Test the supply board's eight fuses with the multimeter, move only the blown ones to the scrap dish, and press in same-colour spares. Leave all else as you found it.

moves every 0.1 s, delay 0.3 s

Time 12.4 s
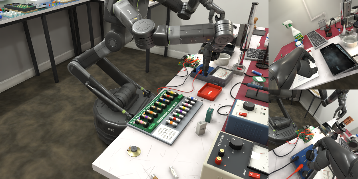C532 R580619493493600501517500599031t515514624i516579625m506544574r490540566l478539560e510579486 L617602585500597476410511543006t515469624i515438626m506456574r490460566l479461560e589601674

Rt500504500
Rt499499500i499495500
Ri499495500
Rt500502500i500499500
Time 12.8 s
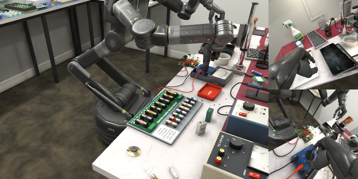C532 R580619493492600501517500599023t515519624i516572625m506544574r490540566l478539560e510579486 L617602585500597476410511543006t515469624i515438626m506456574r490460566l479461560e589601674

Rt501508499i501494499m500500499r500500499l501500499
Rt501514498i502489497m500500497r500500497l501500497 L500499501
Rt501516497i502486496
Rm500500497r500500497l501500497
Rt501516497i501485496m500500497r500500497l501500497
Rm500500497
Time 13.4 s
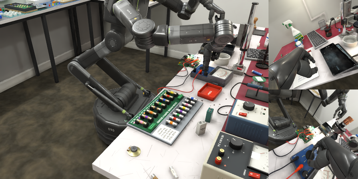C532 R580619493493600501517500599021t515521625i516569626m506544573r490540565l479539559e510579486 L617603585500597476410511543006t515469624i515438626m506456574r490460566l479461560e589601674

Rm500500497r500500497l500500498
hold
Ri502486497m500500497r500501497l500500498
R500498501500505500500
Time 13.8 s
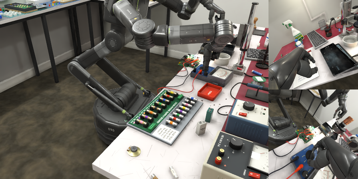C532 R580619493492600501517500599020t515521625i515568625m506544568r490540560l479539554e510579486 L617602585500597476410511543006t515469624i515438626m506456574r490460566l479461560e589601674

R500498500501512500500m500500497l500501498e489499495
R499498500501522500500
R499499500501531501500m500501498r499501499l500501499
R499499499502538502500
R499499499502540502500t506515497m500501499r500501499l500501499
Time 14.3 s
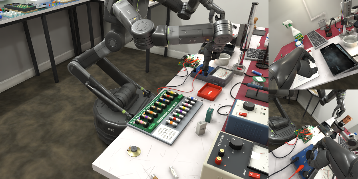C532 R580619493492600502524500597020t514521625i515569626m506544565r490540558l479540552e508579485 L617603585500597476410511543006t515469624i515438626m506456574r490460566l479461560e589601674

R499499500502541501500
R498499500502541501500
R498499500503540501500r500502499e467493493
R498499500503540501500
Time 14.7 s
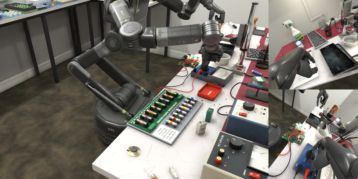C532 R580619493492599508565499576020t513522624i515569626m506545563r490541557l478541551e495580481 L617602585500597476410511543006t515469624i515438626m506456574r490460566l479461560e589601675

R498499501502540500500
R498499501502541500500
R498499501502541500500
R498499502502540500500
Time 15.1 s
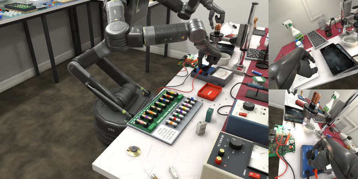C532 R580619492497599514596499529020t514522624i515569626m506545563r490543556l478541551e482578478 L617602585500597476410511543006t515469624i515438626m506456574r490460566l479461560e589601675

R498499502502541500500
R498499502502541499500
R499499502502541499500
R499499502502541499500
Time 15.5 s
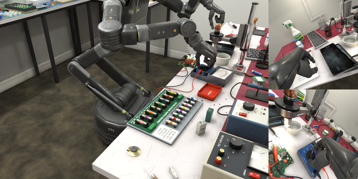C532 R580619492506598516597499474020t513522624i515570626m506545563r490543556l478541551e476576478 L617602585500597476410511543006t515469624i515438626m506456574r490460566l479461560e589601674

R499499502502540498500e526512506
R498499501501541498500
R499499501501537499500t506515497
R499499501501530500500
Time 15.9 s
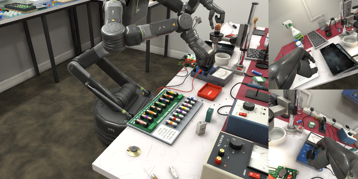C532 R580619493516598514568499427020t514522624i515569626m506545563r490543556l478541551e480580479 L617602585500597476410511543006t515469624i515438626m506456574r490460566l479461560e589601674

R499499501501519500500t502508499i501492498
R499498501500509500500t498500500i501500500
Rt497500500i501501500
Rt498499499i500502500
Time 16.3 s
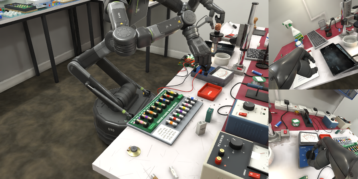C532 R580619493524597506526500403020t516521625i515569626m506545563r490543556l478541551e490585482 L617603585500597476410511543006t515469624i515438626m506456574r490460566l479461560e589601675

R499499500500500501500t499499499i500502500
Rt499498500i500503500
Rt499495500i500507500m500499504r500498504l500500502
Rm500500506l500499503
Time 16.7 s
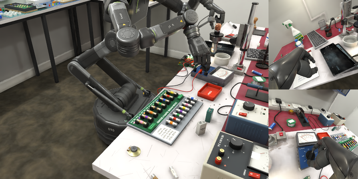C532 R580619493524597504518500402024t515519624i515571626m506545563r490543556l478541551e493586483 L617602585500597476410511543006t515469624i515438626m506456574r490460566l479461560e589601675

Rt500499500i500503500m500500506r500498507l501498506
Rm500500506l500499503
R500494501m500499505
R500484501m500499504r500500502l500500502
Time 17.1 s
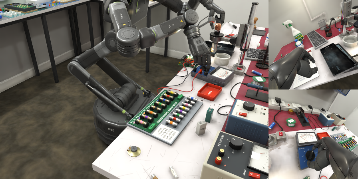C532 R580619493524597504518500402030t514515624i515577626m506544566r490542559l478541552e493586483 L617602585500597476410511543006t515469624i515438626m506456574r490460566l479461560e589601675

R500476501r500500502
R499474501m500500501
R499480501r500500502l500500502e504490498
R499489501
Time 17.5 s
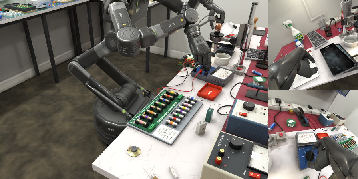C532 R580617493523597504518500402030t515516624i515577626m506544573r490541563l478540556e493585482 L617603585500597476410511543006t515469624i515438626m506456574r490460566l479461560e589601675

R500496500l501500501 L499499501
hold
hold
hold
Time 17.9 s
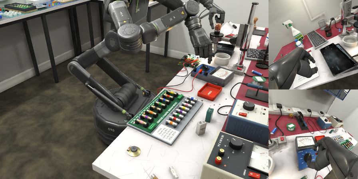C532 R580609493524597504518500402029t515516624i515577626m506544574r490541566l478540559e495582482 L617602585500597476410511543006t515469624i515438626m506456574r490460566l479461560e589601675

Rt500498500i499504500
Rt500489501i499513501
Rt500479500i500522499
R499499501t501476499i501523498
Rt501483497
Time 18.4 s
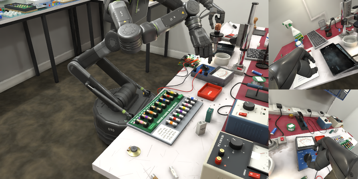C532 R580609492523597504518500402030t515515624i515578626m506544574r490541566l479540559e495582482 L617603586500597476410511543006t515469624i515438626m506456574r490460566l479461560e589601675

Rt500491498
hold
hold
hold
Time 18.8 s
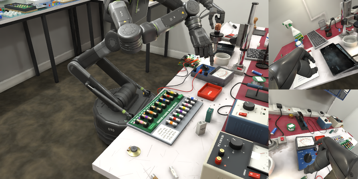C532 R580609493523597504518500402067t515491624i515604624m506544574r490541566l479540559e495582482 L617602586500597476410511543006t515469624i515438626m506456574r490460566l479461560e589601675

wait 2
R498500506500498500500t500508502i499491502
R497501512500496499500t500514502i499486502
R496503520500493499500t500515500i499484497
R496504525500490499500t500511496i500489493
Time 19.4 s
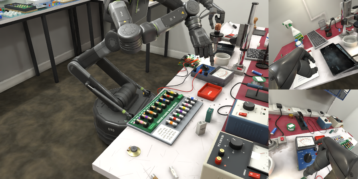C532 R580609493523597504518500402071t515488623i515605624m506544574r490541566l479540559e495582482 L617602586500597476410511543006t515469624i515438626m506456574r490460566l479461560e589601675

R495505528501489499500t500509491i500490486
R495506528501489498500t501511484i502490486
R495506528501489498500t501509486i502490490
R495506528501489499500t501511491i502490496
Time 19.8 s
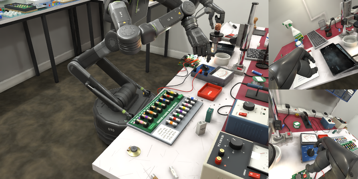C532 R578611501524597507528500404044t515505622i515585620m506544574r490541566l479540559e494583482 L617602586500597476410511543006t515469624i515438626m506456574r490460566l479461560e589601675

R495505529501489499500t501511497i501491499
R495505529500489499500t501510499i501489500
R495506528500489498500t501509499i500495500e500503501
R495507527501489499500i501495500
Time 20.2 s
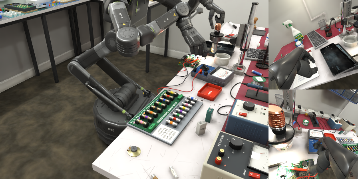C532 R576614514524596513544501410021t517520607i517570608m506544574r490541566l479540559e493586483 L617602586500597476410511543006t515469624i515438626m506456574r490460566l479461560e589601675

R497507523501490499500t500504500
R499509519501491499500t499496500i500497499
R503513511500494499500t500502498i501492497m500500498r500500498l500500499
R506517504500496499500t501502500i500499500m500500501r500499500l500499501
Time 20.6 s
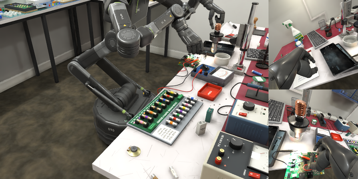C532 R575617524524596517557500418008t517530606i518563608m506544574r490541566l479540559e493588483 L617602586500597476410511543006t515469624i515438626m506456574r490460566l479461560e589601675

R507516499i500501501m500500501
R506512497t500502500i500500499m500500501l500500501
R503506498t500501500i500502500
R501502499
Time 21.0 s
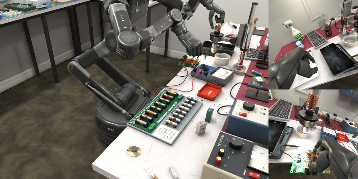C532 R577623527524595518562500422006t518531606i518560607m506543574r490540566l479539559e493590484 L617602586500597476410511543006t515469624i515438626m506456574r490460566l479461560e589601675

Rr500501500
hold
hold
R499501500
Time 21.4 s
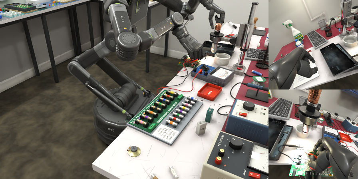C532 R578625526524595519562500422006t518532606i518562607m506543574r490540566l479539560e492592485 L617602586500597476410511543006t515469624i515438626m506456574r490460566l479461560e589601675

R498503500500501501500
R497507499
R497509500
R498509500
R499506500
hold
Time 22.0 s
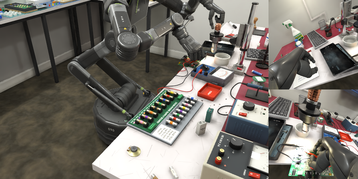C532 R578627526523596518562500421006t518532606i518562607m506543574r491540566l479539560e492592485 L617602586500597476410511543006t515469624i515438626m506456574r490460566l479461560e589601675

hold
Rt500502501i500498501
Rt499504501i500496501
Ri500495500
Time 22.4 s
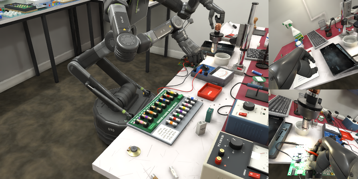C532 R577630526523595518562500421005t518532606i518562607m506543574r491540566l479539560e490593485 L617602586500597476410511543006t515469624i515438626m506456574r490460566l479461560e589601675

Rt499503500i500495500
Ri500499499
Rt500501500i500501500
Ri500501500
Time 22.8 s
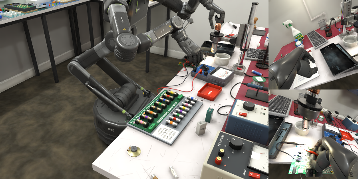C532 R577630526523595518562500421000t518536606i518558608m506543574r491540566l479539560e490593485 L617603586500597476410511543006t515469624i515438626m506456574r490460566l479461560e589601675

Rt500502501
Rt500502501
Rt500502501
Rt500503501
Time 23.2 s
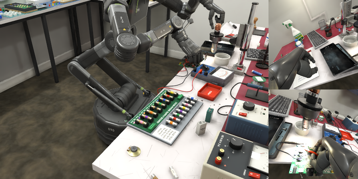C532 R577630526523596518562500421000t518537606i518559608m506543574r491540566l479539560e490593485 L617603586500597476410511543006t515469624i515438626m506456574r490460566l479461560e589601675

hold
hold
Rt499500499i500498499
Rt500502498i501495498m500500499r500500498l500500499
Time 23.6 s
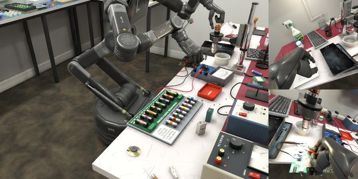C532 R577630526523595518562500421000t518540607i518560608m506543574r491540566l479539560e490593485 L617602586500597476410511543006t515469624i515438626m506456574r490460566l479461560e589601675

Rt500504497i501493497m500500497r500500497l500500497
Rt500505497i501493497l501500497
R499500501m500500497r499500497
Rm500500497r499500497l501501498
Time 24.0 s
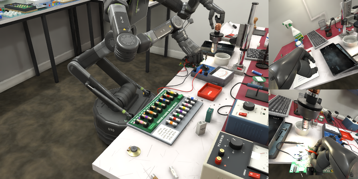C532 R577630525523596518562500421000t518540606i518558608m506543573r491541565l479539559e490593485 L617603586500597476410511543006t515469624i515438626m506456574r490460566l479461560e589601675

Rm500500497l500500498
Rm500500497r500500497l500500498
Rm500500497l500500498
hold
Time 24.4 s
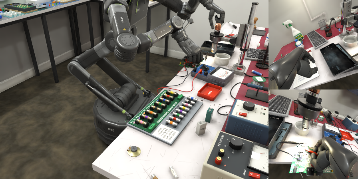C532 R577630526523596518562500421000t518540605i518558607m506543568r490540561l479540555e490593485 L617602586500597476410511543006t515469624i515438626m506456574r490460566l479461560e589601675

Rm500500497r500501497l500501498
R499499501
R499497501
R499492500m500501498r500501499l500501498
R500485500
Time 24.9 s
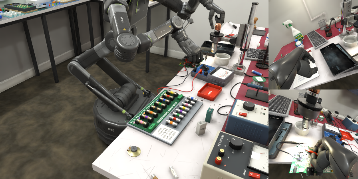C532 R577630526523596518562500421000t518540605i518558607m507544565r490541558l478540553e490593485 L617602586500597476410511543006t515469624i515438626m506456574r490460566l479461560e589601675

R500482500e504491497
R500483501m500501500r500502499e504491497
R499488501e503494498
R499493501
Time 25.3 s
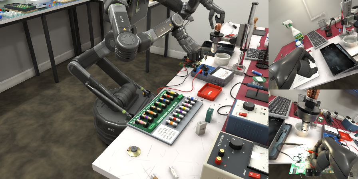C532 R577625525523595518562500421000t518540605i518557608m507544563r490542556l478542551e491592485 L617602586500597476410511543006t515469624i515438626m506456574r490460566l479461560e589601675

hold
hold
hold
hold
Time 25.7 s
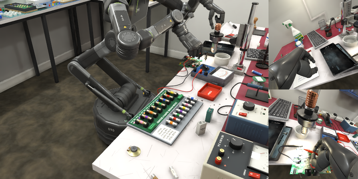C532 R577622526523596518562500421000t518540605i518557608m506545563r490543556l478542550e492590484 L617602586500597476410511543006t515469624i515438626m506456574r490460566l479461560e589601675

R494494504 L496500495
R489488506500499500500 L492502488
R484483505498497500500 L486504480500501500500
R482481501495493500500 L483505474
R482483494491488500500 L481506471
R485486486488485500500 L481506471
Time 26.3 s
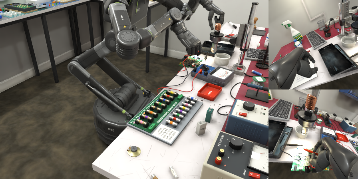C532 R575620527523596518562500422000t518540605i518557608m506545563r490543556l478542550e492589484 L615603582500597476410511543006t514469624i515438626m506456574r490460566l479461560e589601673

R488488481487483499500 L481506471
R489488479486481499500 L481506471500501500500
R489489478486480500500 L480506471
R488489478486480500500 L481506472e497502473
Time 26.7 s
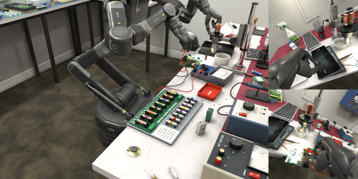C532 R568614523521597509574490434000t518540605i518557608m506545563r490543556l478542550e485584481 L608606571500597476410511543006t514469624i515438626m506456574r490460566l479461560e589604662

R488490478486481500500 L481506472e497500474
R488489478485481499500 L482506472500501500500e500495476
R489489478485481499500 L482506472e501491478
R489490479486482499500 L483506473e499493478
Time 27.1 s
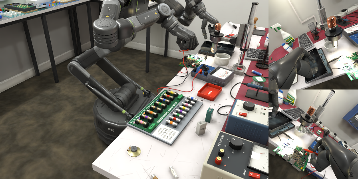C532 R563609512520598494590479463000t518540605i518557608m506545563r490543556l478542550e467572477 L599609557500597476411510544006t515469624i515438626m506456574r490460566l479461560e587605648

R491492482489485500500 L487508476e495499480
R493494487492488500500 L492511480e494503484
R496496494 L500514486
R498497499498498500500 L505516490
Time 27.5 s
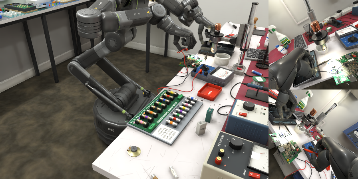C532 R559606504524595482596474488000t518540605i518557608m506545563r490543556l478542550e456565478 L593612547499597476411510545006t515469624i515438626m506456574r490460566l479461560e587603641

L506513494
L505510496
R500499501 L503505499
hold
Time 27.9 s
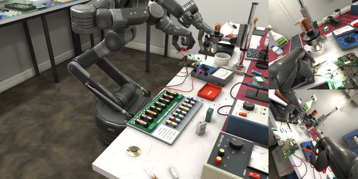C532 R558605501525594479596474497000t518540605i518557608m506545563r490543556l478542550e451561479 L594619541499597476411510545006t515469624i515438626m506456574r490460566l479461560e585604637

hold
hold
L500501500499498500500
L500504500499495500500
L500508499499493501500
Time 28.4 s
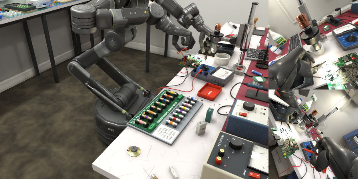C532 R558605501525594479596474497000t518540605i518557608m506545563r490543556l478542550e451561479 L595620540499597476411510545006t515469624i515438626m506456574r490460566l479461560e584605637

L500510499499493501500
L500509500500495500500
L500507501
L500503501
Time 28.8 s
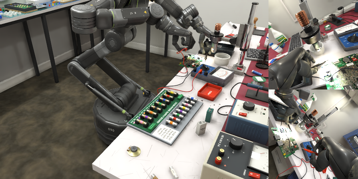C532 R558605501525594479596474497000t518540605i518557608m506545563r490543556l478542550e451561479 L595622540500597475409510540006t515469624i515438626m506456574r490460566l479461560e583606636

hold
hold
Lt500498500i500503500
Lt500495500i500505500
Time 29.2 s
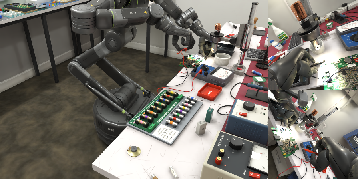C532 R558605501525594479596474497000t518540605i518557608m506545563r490543556l478542550e451561479 L595625540501597476407510536006t515469624i515438626m506456574r490460566l479461560e582608635

Li501505500
Lt501496500i501506500
Lt501496500i501506500
Lt500499500i500502499
